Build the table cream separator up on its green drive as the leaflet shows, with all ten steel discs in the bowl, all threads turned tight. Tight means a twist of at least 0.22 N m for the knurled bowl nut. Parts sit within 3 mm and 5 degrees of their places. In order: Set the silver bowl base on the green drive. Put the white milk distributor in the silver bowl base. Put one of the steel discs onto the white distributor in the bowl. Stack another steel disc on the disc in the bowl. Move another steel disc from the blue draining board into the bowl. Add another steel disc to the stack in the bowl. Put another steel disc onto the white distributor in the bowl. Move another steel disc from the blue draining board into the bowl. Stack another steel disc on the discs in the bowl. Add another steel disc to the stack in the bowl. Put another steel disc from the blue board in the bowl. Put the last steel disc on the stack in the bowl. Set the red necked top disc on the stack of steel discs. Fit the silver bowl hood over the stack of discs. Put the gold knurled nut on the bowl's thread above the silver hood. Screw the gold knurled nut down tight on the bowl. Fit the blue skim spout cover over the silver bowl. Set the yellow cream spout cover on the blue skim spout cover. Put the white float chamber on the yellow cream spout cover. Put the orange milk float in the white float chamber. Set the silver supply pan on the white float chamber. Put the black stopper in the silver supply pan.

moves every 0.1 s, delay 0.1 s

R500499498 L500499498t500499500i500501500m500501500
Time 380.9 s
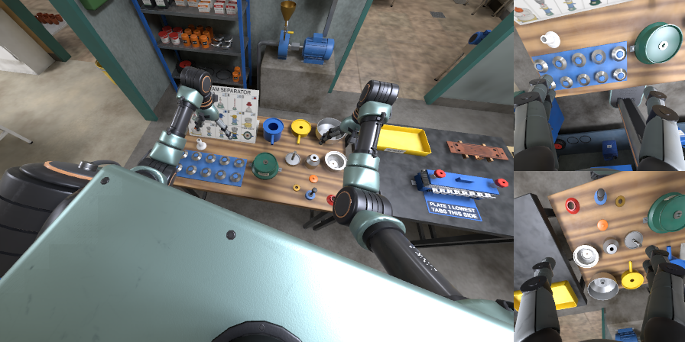C563 R580636348500600500407500538126t500425646i512574647m488574647e558598274 L451640371500600500592500462126t500575645i512426647m488426647e422609302

R505498496501500500500 L505502497t500491500i500509500m500509500
R513496493503499499500 L512508495t500488500i500512500m500512500
R527494488506498498500 L523517492t500489500i500511500m500511500
R540492483509497497500 L535526488t500492500i500511500m500511500
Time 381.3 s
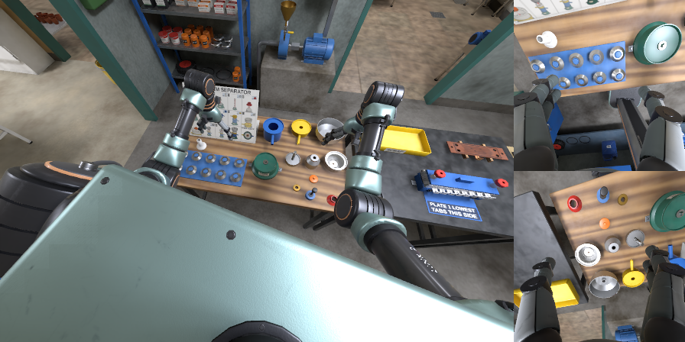C563 R583635346501600503407500537126t500425646i512574647m488574647e559599272 L455643370500600500593500462112t500565646i512436647m488436647e425611300

R548491480511496496500 L542531485500500501500t500493500i500504500m500504500
R549491479513495496500 L544533484t500494500i500504500m500504500
R540492483512496496500 L542533485501500501500t500502500i500503500m500503500
R529493487509497497500 L542535485t500490502i500513501m500513501
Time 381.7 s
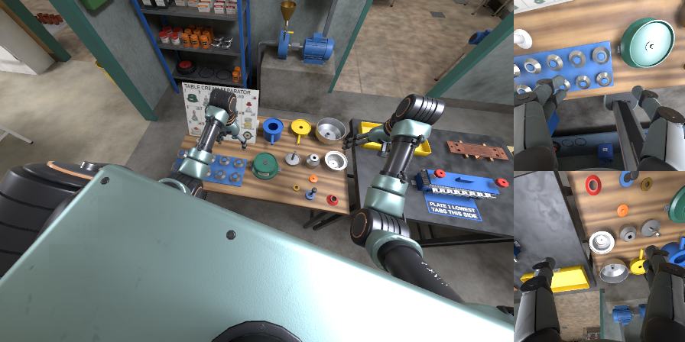C563 R602632339506598520405500531126t500425646i512574647m488574647e569606262 L471657364500600500593500462097t500557646i512443647m488443647e440617294

R515495493505498498500 L540534486t500499500i500502500m500502500
L540534487t500488500i500508500m500508500
R500499500500500500500 L534529488t500503498i500495499m500495499
L524520491
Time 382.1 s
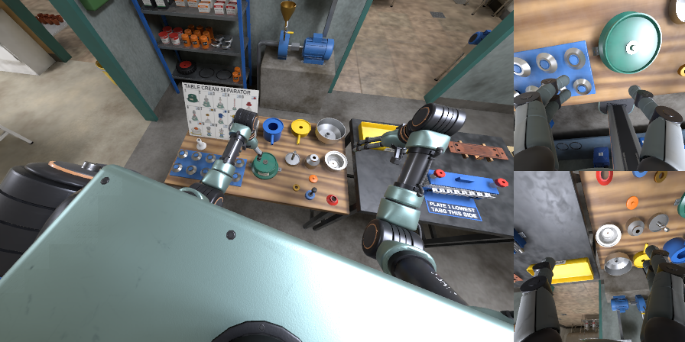C563 R608630337508596526404500529126t500425646i512574647m488574647e576609255 L489672359499600500593501462083t500551647i512450647m488450647e456619286

R499499499 L514511494
hold
L500499499
L499499500500500500500
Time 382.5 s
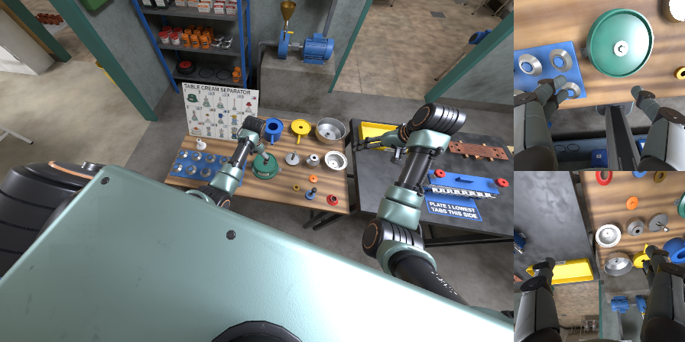C563 R608630337508596526404500529126t500425646i512574647m488574647e576609255 L494676357499600500593501462093t500556645i512445647m488445647e462618284

hold
hold
hold
L499499498
R499498498 L498498498
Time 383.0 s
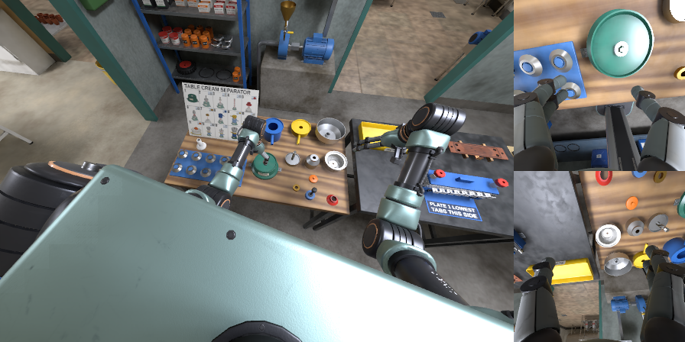C563 R608631337508596526404500529126t500425646i512574647m488574647e576609255 L494676357499600500593501462094t500556645i512445647m488445647e462618284

hold
hold
hold
B501500498
B507501489
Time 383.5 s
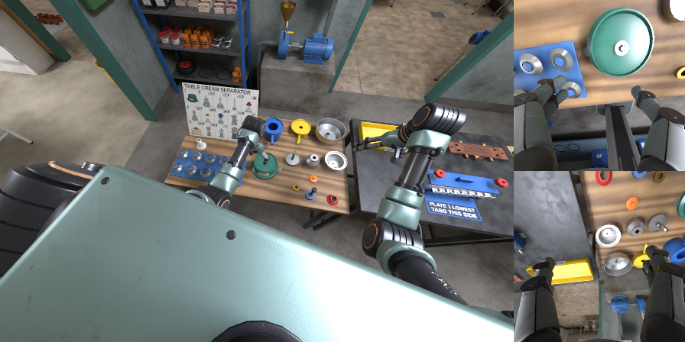C563 R608630337508596526404500529126t500425646i512574647m488574647e576609255 L494676357499600500593501462094t500556645i512445647m488445647e462618284

B518502473
B529503456
B537503444
B543503436
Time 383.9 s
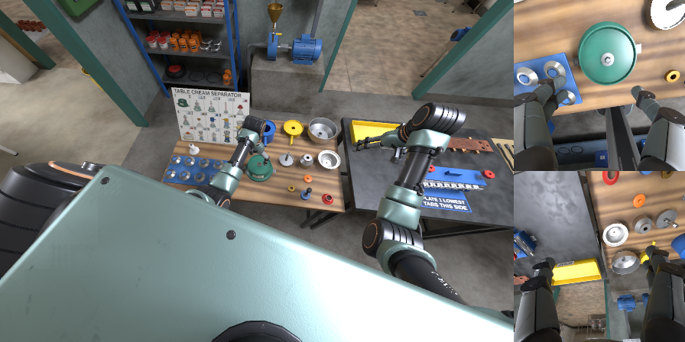C563 R609630338508596526404500529126t500425646i512574647m488574647e579609258 L494676358499600501593501462094t500556645i512445647m488445647e465618289

L501500500 B544503434
B540503439
B533503450
B521502467
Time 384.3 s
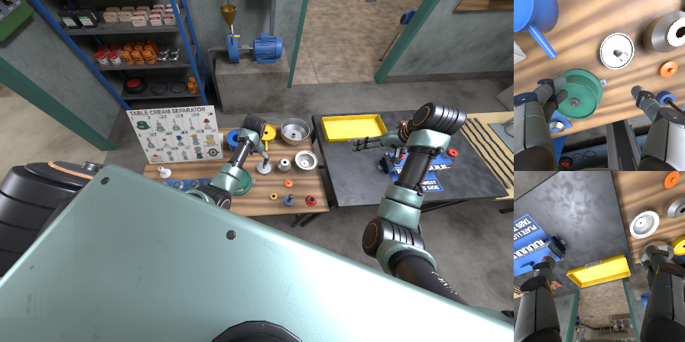C563 R608631336508596526404500529126t500425646i512574647m488574647e576609254 L494676356499600500593501462094t500556645i512445647m488445647e461618282

B510501483
hold
hold
hold
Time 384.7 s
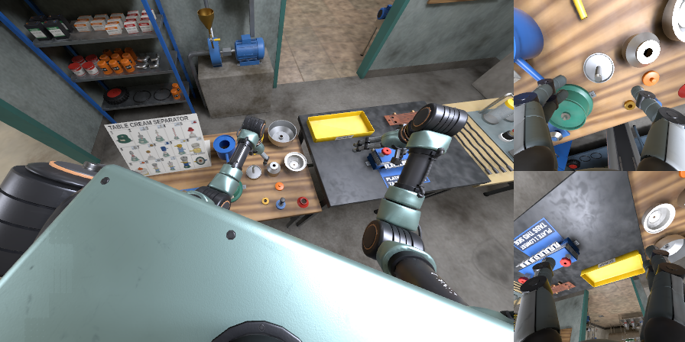C563 R608630336507596526404500529126t500425646i512574647m488574647e575609254 L493676356499600500593501462094t500556645i512445647m488445647e461618282

hold
hold
hold
hold
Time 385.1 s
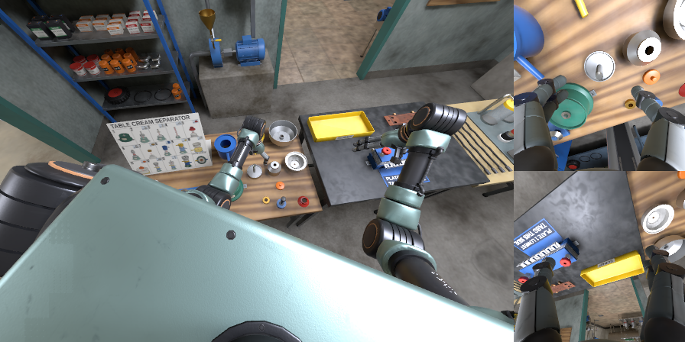C563 R608630337508596526404500529126t500425646i512574647m488574647e576609255 L494676357499600500593501462094t500556645i512445647m488445647e462618284

hold
L498504497
L497509498
L497513499
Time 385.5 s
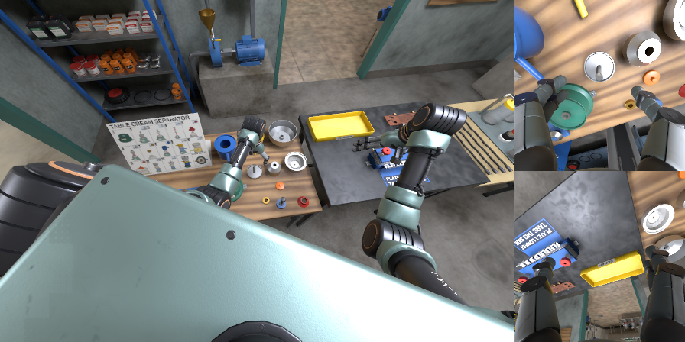C563 R608630337508596526404500529126t500425646i512574647m488574647e576609255 L494677357499600500593501462094t500556645i512445647m488445647e462618284

L498513499
L499511499
L499509498
L499504499
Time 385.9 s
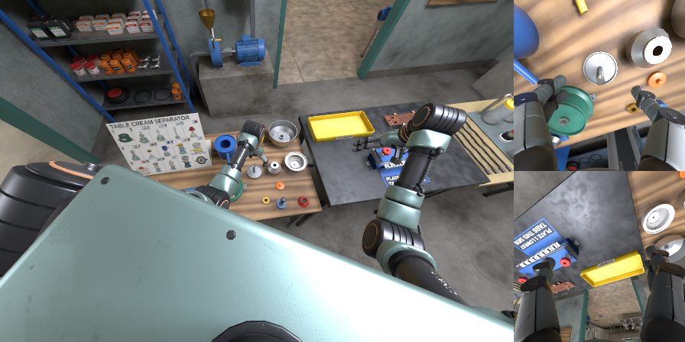C563 R608630337508596526404500529126t500425646i512574647m488574647e576609255 L493682356499600500593501462094t500556645i512445647m488445647e461618283

hold
hold
hold
L500507500
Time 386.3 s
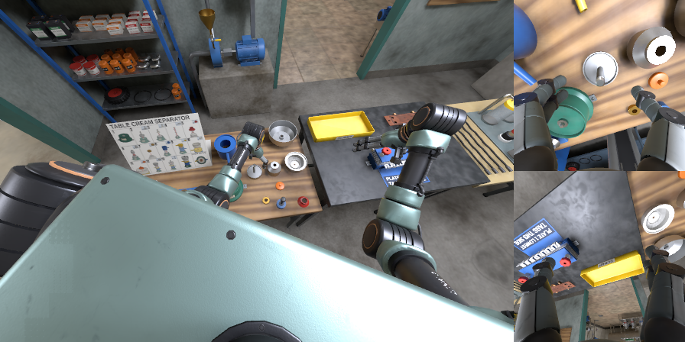C563 R608630337508596526404500529126t500425646i512574647m488574647e576609255 L493684356499600500593501462094t500556645i512445647m488445647e460618284

L500516500501499500500
L500525500
L500532499t500496500i500504500m500504500
L500534499t500491500
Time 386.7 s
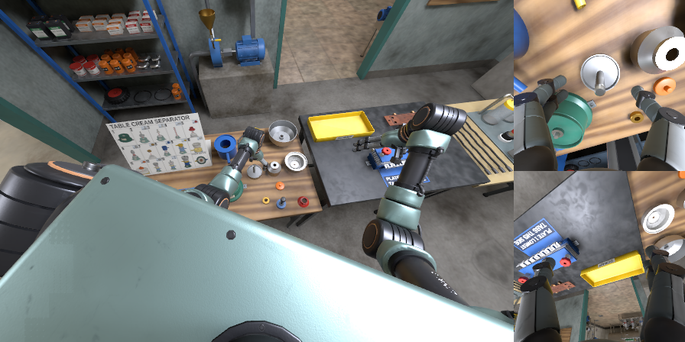C563 R608630337508596526404500529126t500425646i512574647m488574647e576609255 L493692357499600501593502463094t500556645i512445647m488445647e461618285

L500533499t500496500
L500527500t500494501i500504501m500504501
L499522499t500489500i500510500m500510500
L499512499t500497500i500505500m500505500
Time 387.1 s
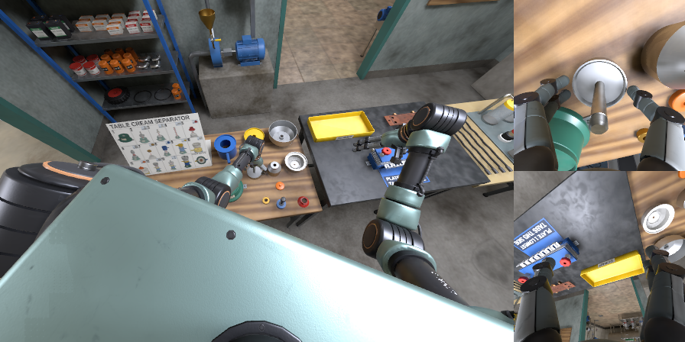C563 R608630337508596526404500529126t500425646i512574647m488574647e576609255 L493707357499600501593501463079t500548646i512452647m488451647e462615290

L499506499t500506500i500499500m500499500
Lt500491500i500508500m500509500
Lt500476498i500518499m500519499
Lt500465494i500527497m500527497
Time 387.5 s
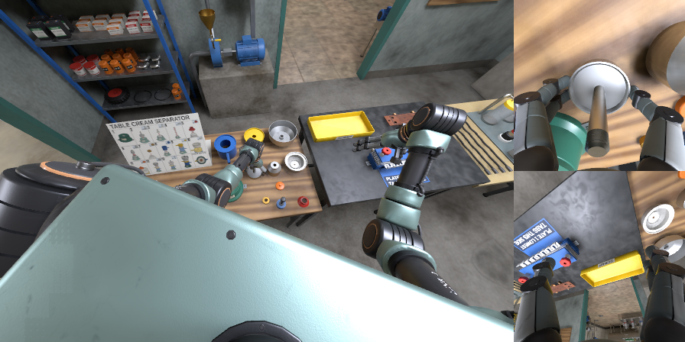C563 R608630337508596526404500529126t500425646i512574647m488574647e576609255 L493708357499600501593502463078t500548646i512454647m488453647e462615292

L500497499
L499491498t500465492i500529495m500529495
L498483498i500528495
L493471495
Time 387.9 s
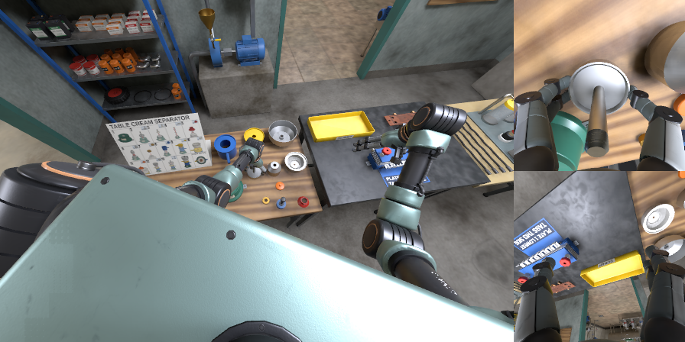C563 R608630337508596526404500529126t500425646i512574647m488574647e576609255 L493707356499600501593501463075t500547646i512455647m488454647e462615290

L487462490
L478459484
L473461480
L467465477
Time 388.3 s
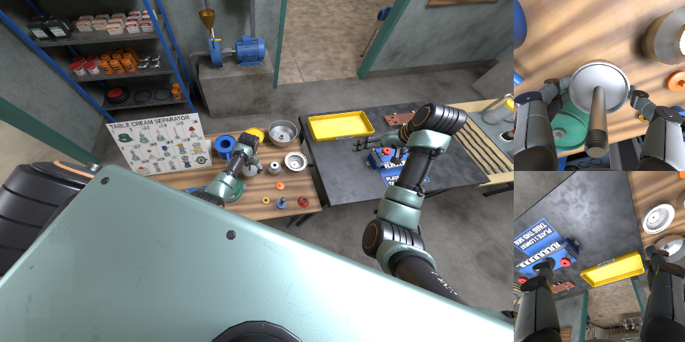C563 R608630337508596526404500529126t500425646i512574647m488574647e576609255 L486692352499600501593501463075t500547646i512455647m488454647e456620280

L465471476
L462479474t500466493i500527496m500528496
L460485473
L462493474
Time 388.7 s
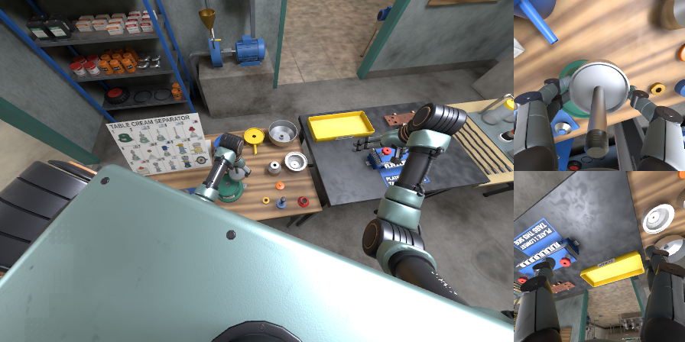C563 R608630337508596526404500529126t500425646i512574647m488574647e576609255 L469681340499600501593501463075t500547646i512455647m488454647e439624265

L466498477
L478505485
L489509492
L497511497
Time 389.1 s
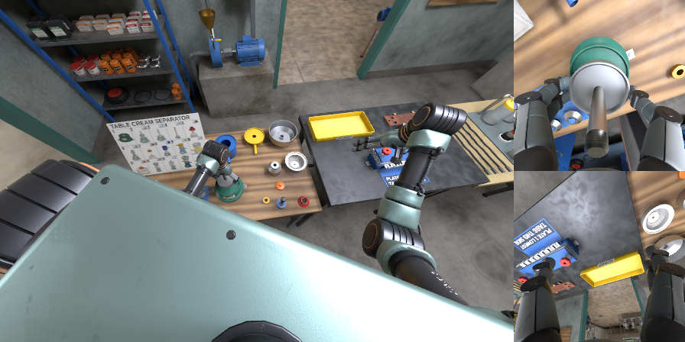C563 R609630337508596526404500529126t500425646i512574647m488574647e577609256 L459682334499600501593501463075t500547646i512455647m488454647e428623260

L499509499
R500499499 L500505499
hold
hold
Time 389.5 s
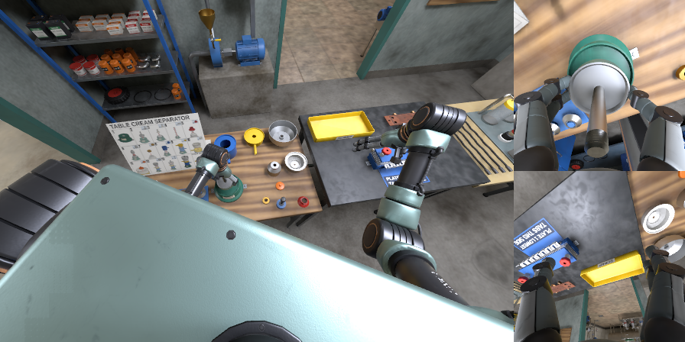C563 R608630337508596526404500529126t500425646i512574647m488574647e576609255 L458686333499600501593501463075t500547646i512455647m488454647e427623259

hold
L501504499
L502510500
L502511500
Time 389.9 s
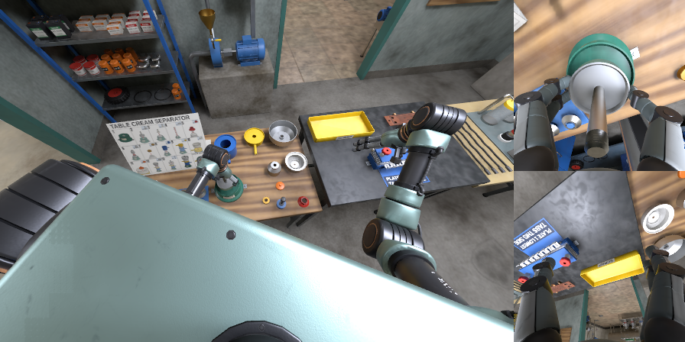C563 R608630337508596526404500529126t500425646i512574647m488574647e576609256 L459688333499600501593501463075t500547646i512455647m488454647e428623259

L501509499
L500505499
hold
hold
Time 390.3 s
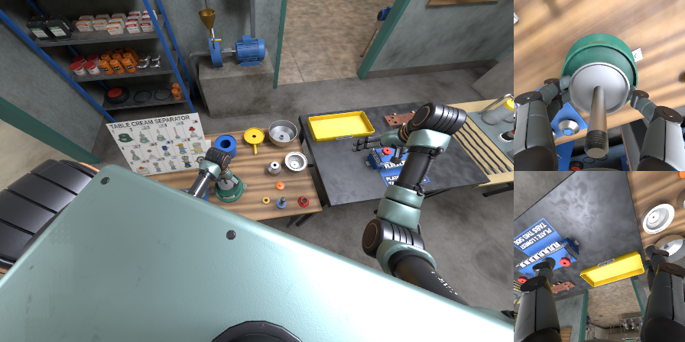C563 R608630337508596526404500529126t500425646i512574647m488574647e576609256 L459691333499600501593501463075t500547646i512455647m488454647e429623259

hold
L499500499t500483498i500514499m500514499
L499501499t500501500i500501500m500501500
L500501499t500501500i500498500m500498500
Lt500502500i500497500m500497500
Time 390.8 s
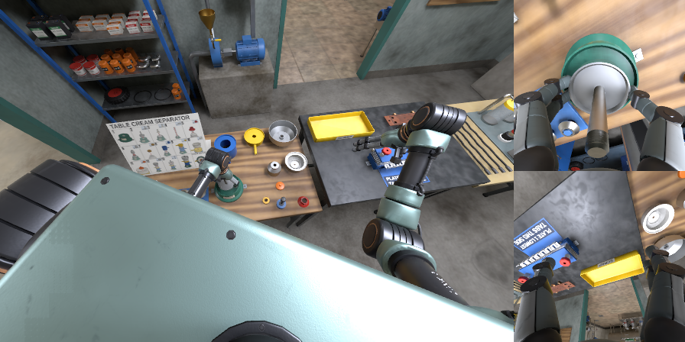C563 R608630337508596526404500529126t500425646i512574647m488574647e576609256 L459692333499600501593501463077t500548645i512454647m488454647e429623260

Lt500502500i500496500m500496500
Lt500507500i500492500m500492500
L499499499i500493500m500494500
L499493499i500496500
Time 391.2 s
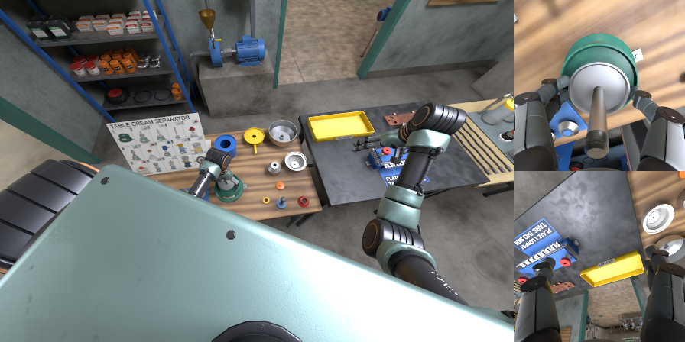C563 R608630337508596526404500529126t500425646i512574647m488574647e576609256 L459692334499600501593501463089t500554645i512448647m488447647e429623260

L499485498t500501500
L499481497
L496482494t500496500i500501500m500501500
L488485483t500487500i500509500m500510500
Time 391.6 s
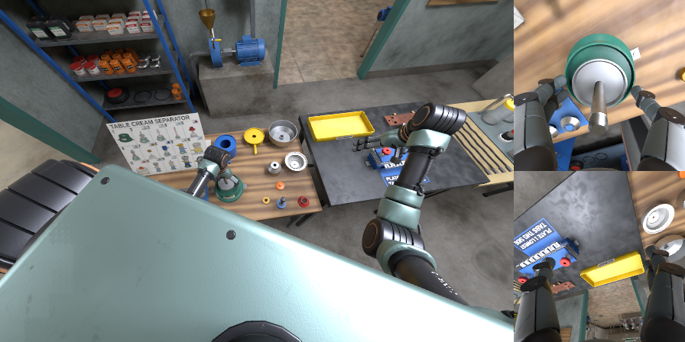C563 R608630337508596526404500529126t500425646i512574647m488574647e576609256 L459686333499600501593501463093t500556645i512445647m488445647e427623259

L479489469i500511500m500511500
L472493459i500511500m500511500
L468496457t500496500i500511500m500512500
L463498463t500497500i500512500m500512500
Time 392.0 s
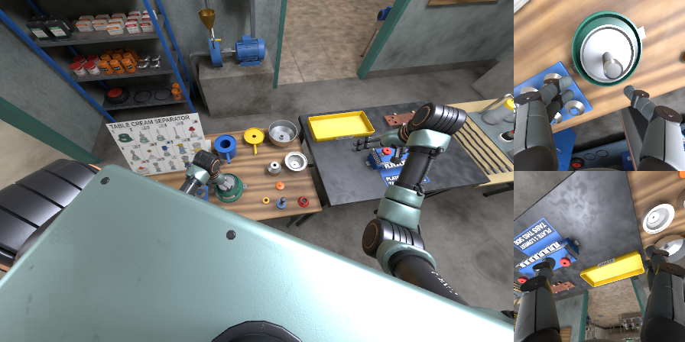C563 R608630337508596526404500529126t500425646i512574647m488574647e576609256 L451683322499600501593502463072t500544645i512455647m488455647e416619250

L457499473t500496500i500512500m500512500
L451500486t500492500i500511500m500511500
L446501496500500501500t500488500i500505500m500505500
L444501504t500492500i500501500m500501500
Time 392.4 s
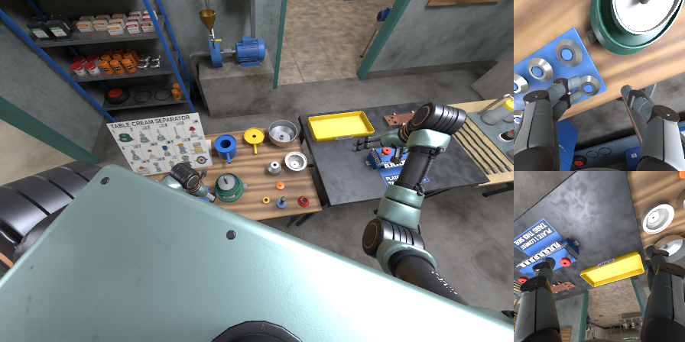C563 R608630337508596526404500529126t500425646i512574647m488574647e577609256 L433682311499600501593502463054t500539646i512468647m488469647e390604247

L446501509t500491498i500509498m500509498
L446501514t500496500i500503500m500502500
L448500517t500491498i500508498m500508498
L448500520t500500501i500498501m500498501
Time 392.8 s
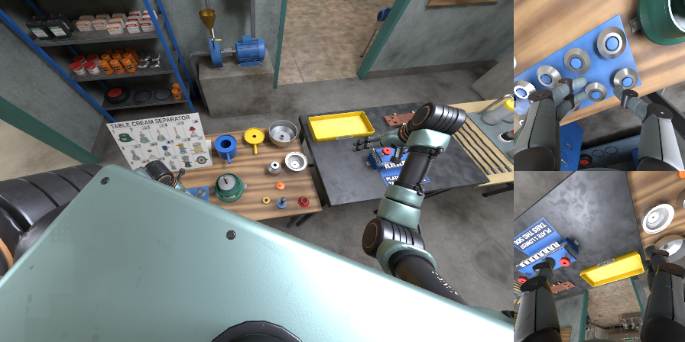C563 R609630337508596526404500529126t500425646i512574647m488574647e577609256 L410683315498600501593502463036t500529645i512475646m488475646e370580263

L448500522
L449501523t500503501
L449501522m500498500
L449501522
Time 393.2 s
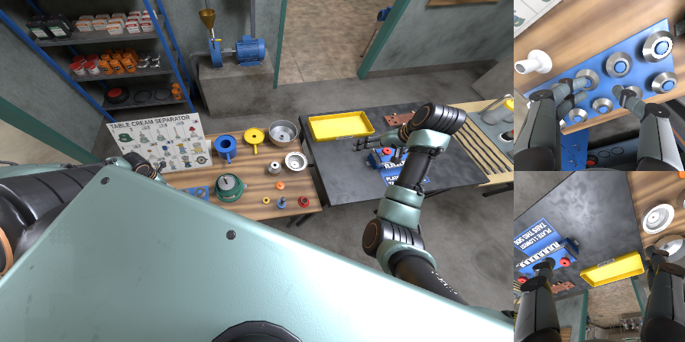C563 R608630337508596526404500529126t500425646i512574647m488574647e577609256 L385684325498600501593502463037t500528645i512473647m488474647e367566276

L450502521500501501500
L450504521
L452505520
L464507515
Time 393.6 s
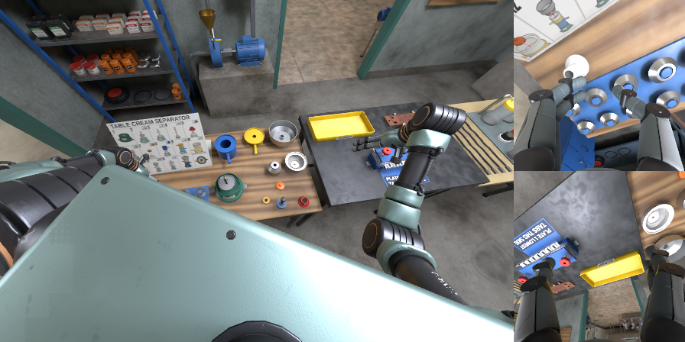C563 R609630337508596526404500529126t500425646i512574647m488574647e577609256 L364686336498600501593502462038t500528645i512473647m488473647e370576276

L479509508
L490510503
L497510500
L500507498
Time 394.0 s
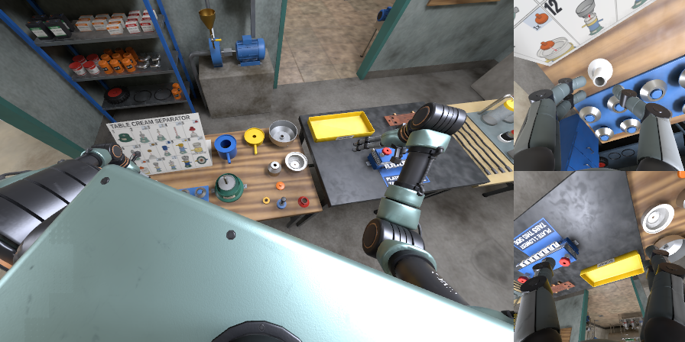C563 R609630337508596526404500529126t500425646i512574647m488574647e577609256 L356690339498600501593502462038t500528645i512473647m488473647e375583277

L501503498
hold
hold
hold
